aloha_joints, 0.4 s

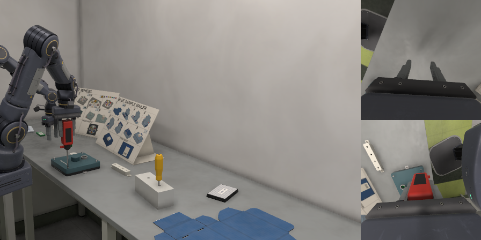R joints 3 13 18 121 -28 56 -34, 351 -176 196, -1 0 -100, -92 38 1, 42. L joints -3 49 5 88 -31 50 -47, 529 154 77, 0 0 -100, 96 27 0, 50. Torso joints 587. Base. Camera -678 -1422 651, 82 52 -24, 55 -84 4
[-0.050, 0.853, 0.080, 1.531, -0.542, 0.872, -0.819, 0.46, 0.055, 0.223, 0.322, 2.118, -0.494, 0.973, -0.599, 0.38, 0.587, 0.000, 0.000, 0.000]

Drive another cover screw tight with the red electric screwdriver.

[-0.050, 0.854, 0.079, 1.531, -0.542, 0.870, -0.819, 0.46, 0.005, 0.201, 0.356, 2.053, -0.459, 1.069, -0.569, 0.26, 0.588, 0.000, 0.000, 0.000]
